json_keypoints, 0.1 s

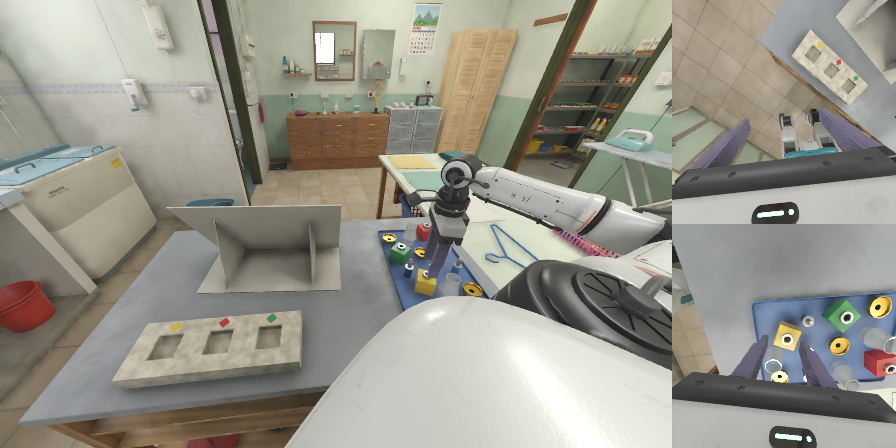R 196 -567 107, 0 0 -100, 48 -88 0, 58. L 426 112 392, 0 0 -100, 0 -100 0, 128. Base. Head -52 34. Camera 125 -69 534, 51 -65 -57, -78 -62 0
{"right": {"points": [195.6, -567.7, 227.0, 176.9, -533.0, 107.2, 214.3, -601.5, 106.9]}, "left": {"points": [425.5, 112.0, 511.5, 425.6, 37.9, 391.6, 425.5, 185.9, 391.5]}, "base": [0.0, 0.0, 0.000], "head": [-0.901, 0.601]}

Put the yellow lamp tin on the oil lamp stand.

{"right": {"points": [196.0, -570.6, 225.0, 182.7, -533.6, 105.2, 209.5, -606.7, 104.9]}, "left": {"points": [425.6, 112.0, 511.4, 425.8, 37.9, 391.5, 425.6, 185.9, 391.4]}, "head": [-0.899, 0.601]}
